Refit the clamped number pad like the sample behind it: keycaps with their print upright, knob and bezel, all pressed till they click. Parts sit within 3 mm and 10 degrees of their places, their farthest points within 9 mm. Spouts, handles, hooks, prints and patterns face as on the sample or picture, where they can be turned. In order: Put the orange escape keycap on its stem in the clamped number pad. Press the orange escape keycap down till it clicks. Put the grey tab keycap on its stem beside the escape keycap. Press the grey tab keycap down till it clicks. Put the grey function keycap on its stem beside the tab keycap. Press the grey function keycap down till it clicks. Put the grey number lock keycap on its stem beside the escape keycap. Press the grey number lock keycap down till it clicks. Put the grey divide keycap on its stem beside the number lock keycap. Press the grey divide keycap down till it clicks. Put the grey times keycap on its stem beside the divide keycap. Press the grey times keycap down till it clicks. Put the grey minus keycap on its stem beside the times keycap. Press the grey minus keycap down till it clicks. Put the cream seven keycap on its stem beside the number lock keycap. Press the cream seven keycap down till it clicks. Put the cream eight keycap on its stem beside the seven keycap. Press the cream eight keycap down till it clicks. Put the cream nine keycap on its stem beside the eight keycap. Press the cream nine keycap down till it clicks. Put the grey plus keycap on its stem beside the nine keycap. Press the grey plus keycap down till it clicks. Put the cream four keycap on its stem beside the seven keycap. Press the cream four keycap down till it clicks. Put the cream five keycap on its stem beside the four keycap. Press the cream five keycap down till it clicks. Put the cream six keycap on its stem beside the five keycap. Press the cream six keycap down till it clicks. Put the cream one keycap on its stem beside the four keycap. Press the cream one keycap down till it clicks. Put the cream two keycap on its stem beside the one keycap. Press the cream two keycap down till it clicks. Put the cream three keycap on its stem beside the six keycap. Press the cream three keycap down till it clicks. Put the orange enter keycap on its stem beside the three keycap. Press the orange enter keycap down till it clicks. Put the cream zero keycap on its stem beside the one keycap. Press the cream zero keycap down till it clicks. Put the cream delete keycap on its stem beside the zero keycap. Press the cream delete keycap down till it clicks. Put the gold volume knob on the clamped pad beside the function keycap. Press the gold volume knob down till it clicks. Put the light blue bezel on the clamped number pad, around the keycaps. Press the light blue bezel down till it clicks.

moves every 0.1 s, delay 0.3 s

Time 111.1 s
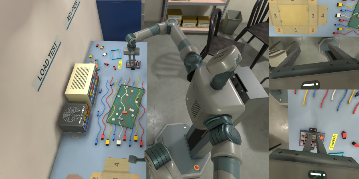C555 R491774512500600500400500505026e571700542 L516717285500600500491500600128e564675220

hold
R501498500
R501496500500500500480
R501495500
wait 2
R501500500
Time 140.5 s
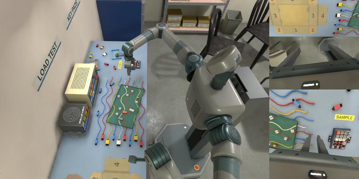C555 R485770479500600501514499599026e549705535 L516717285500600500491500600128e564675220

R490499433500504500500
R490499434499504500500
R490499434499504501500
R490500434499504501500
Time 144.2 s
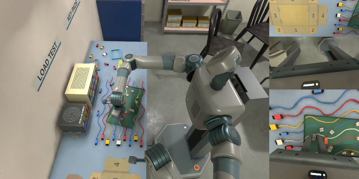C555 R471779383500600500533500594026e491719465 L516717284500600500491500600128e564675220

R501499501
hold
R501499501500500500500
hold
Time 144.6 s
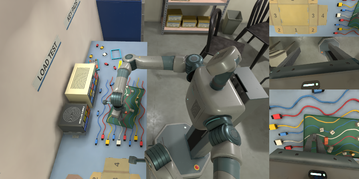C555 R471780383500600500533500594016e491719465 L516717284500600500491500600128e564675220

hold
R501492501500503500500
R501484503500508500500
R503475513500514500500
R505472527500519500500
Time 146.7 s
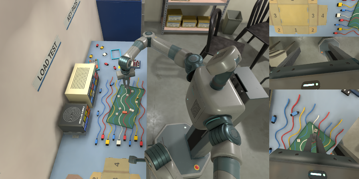C555 R482770450500600499597500523016e528712521 L516717285500600500491500600128e564675220

R513499566500525500500
R513499566500524500500
R513499566501524500500
R512499566501525500500
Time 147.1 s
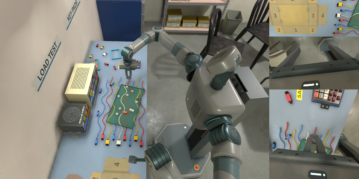C555 R486770476500600500600500490016e550707535 L516717285500600500491500600128e564675220

R513499566501525500500
R513499566501525500500
R512499563501525501500
R511499558501524501500
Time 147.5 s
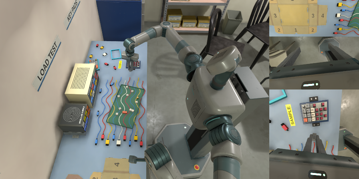C555 R489770495500600500594499466016e562703539 L516717285500600500491500600128e564675220

R509501547501524501500
R507502535500525500500
R505502520500531500500
R503501509500537500500
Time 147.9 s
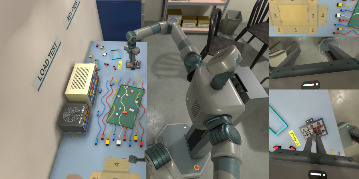C555 R492770517500600500580500440016e574699542 L516717285500600500491500600128e564675220

R502499502501541500500
R501499499501543500500
R501499499500543500500
R501499499500541500500
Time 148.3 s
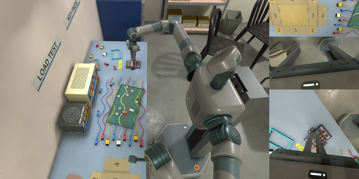C555 R494771526500600500550500413016e577697543 L516717285500600500491500600128e564675220

R501499499500529500500
R501499499500516500500
hold
hold
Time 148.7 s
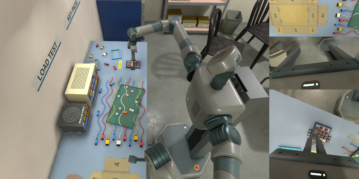C555 R494771526500600500509500400016e577697543 L516717285500600500491500600128e564675220

hold
hold
hold
hold
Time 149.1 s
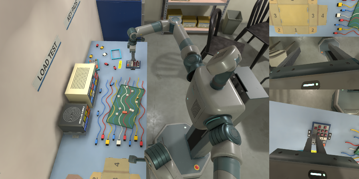C555 R494771526500600500495500400016e577697543 L516717285500600500491500600128e564675220

R501498498
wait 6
R502504499
R503508498
R503510499
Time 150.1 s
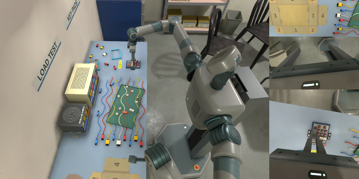C555 R494771526500600500495500400016e577697543 L516717285500600500491500600128e564675220

R502509499500500501510
R501506500500500500504
hold
hold
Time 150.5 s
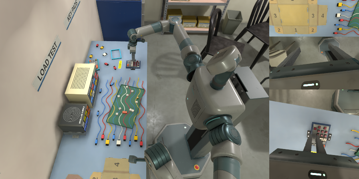C555 R494774525500600500495500400016e577697543 L516717285500600500491500600128e564675220

hold
hold
R500497499
R500495499500500501480
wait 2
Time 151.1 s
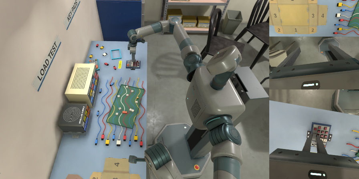C555 R495775526500600500495500400020e577698543 L516717285500600500491500600128e564675220

hold
R502500500
R501506500
R501514500
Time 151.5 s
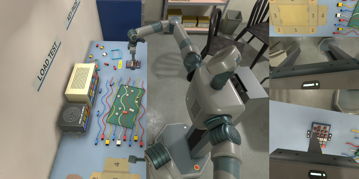C555 R494774525500600500495500400000e578697543 L516717285500600500491500600128e564675220

R501520499
R501525499
R501526499
hold
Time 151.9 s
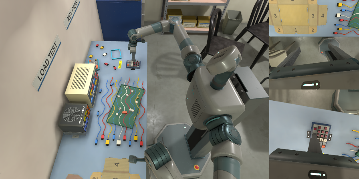C555 R494775525499600500495500400000e578697543 L516717285500600500491500600128e564675220

R501526499499500498500
hold
hold
hold
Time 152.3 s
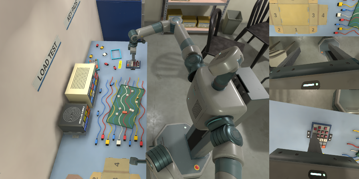C555 R494775526498600501494501400000e577698543 L517717284500600500491500600128e564675220

R501512499
R501498498
R500488492499498499500
R497481483499497500526
R494480464499494501500
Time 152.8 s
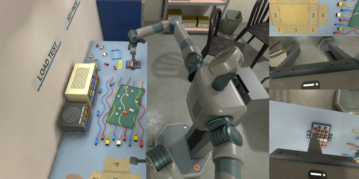C555 R494775526499600501494501400000e577698543 L517717284500600500491500600128e564675220

R491486446500492501500
R488494435500490500500
R485498431500490500500
R484500430500490500500
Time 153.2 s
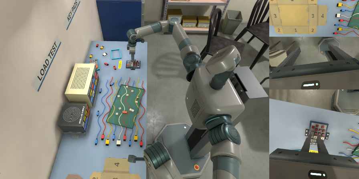C555 R493771521500600500498500400026e575698542 L516717285500600500491501600128e564675220

R485499430500490500500
R486499430500489500500e448520481
R486499430499489500500e447518478
R486499429499489500500
